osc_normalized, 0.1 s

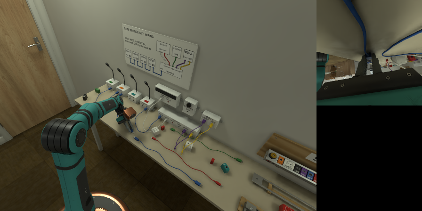R 549 272 17, 1 -73 -68, 100 2 0, 15. Base. Camera 180 -367 880, 53 54 -65, 74 -67 5

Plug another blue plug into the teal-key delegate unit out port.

[-0.001, 0.001, 0.045, 0.000, 0.000, 0.000, 1.00, 0.000, 0.000, 0.000]
